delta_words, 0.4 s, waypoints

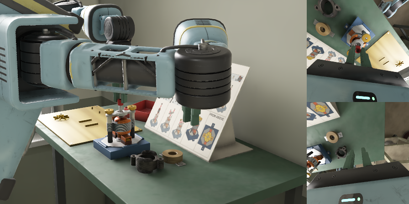R 96 338 1019, 0 100 0, 53 0 -85, 22. L -98 343 1230, 0 100 0, -88 0 48, 16. Base. Camera 500, 0 28 96, 100 0 0

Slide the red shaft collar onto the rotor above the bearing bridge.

R right 0 tipnear 1 ccw 1 L right 1 down 3 tipaway 0 close 6 B500500500
